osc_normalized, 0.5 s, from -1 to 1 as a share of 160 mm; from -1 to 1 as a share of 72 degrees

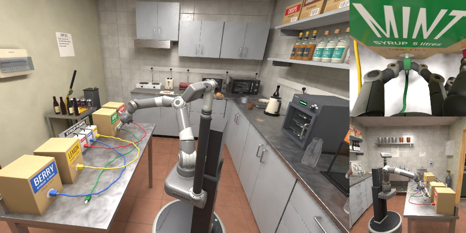R 756 -123 75, 56 11 -82, 24 -97 4, 14, tips 0 -22 175, 30 126 155, 0 16 178, -30 121 160. Base. Camera -214 890 736, 37 -85 -37, -91 -41 4

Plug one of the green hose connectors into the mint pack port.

[0.111, 0.031, -0.012, 0.000, 0.000, 0.000, 1.00, 0.000, 0.000, 0.000, 0.000, 0.000, 0.000, 0.000, 0.000, 0.000, 0.000, 0.000, 0.000, -0.002, 0.000, 0.000]
